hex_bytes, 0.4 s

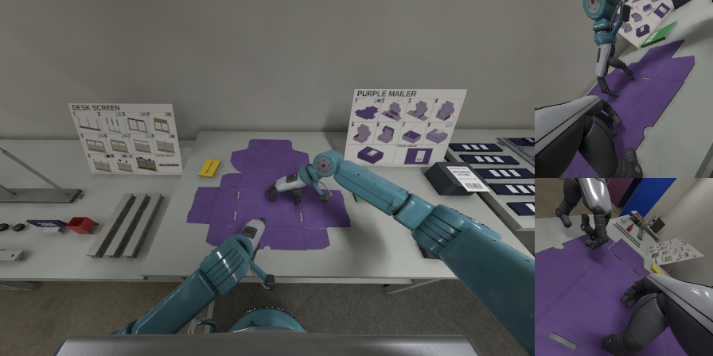R 63 543 353, 0 100 1, -98 0 18, 62, tips 16 7 124, 21 84 125, 4 83 124. L -31 537 198, 2 100 7, -26 7 -96, 29, tips 16 -17 107, 16 -78 108, 6 -44 74. Base. Head 0 50. Camera 560, 0 76 64, 100 0 0

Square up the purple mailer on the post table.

8087FA7EA80080080064A8008008008008008007FF80C80A800802808800800800B35800800800800800800800800800800800800800800
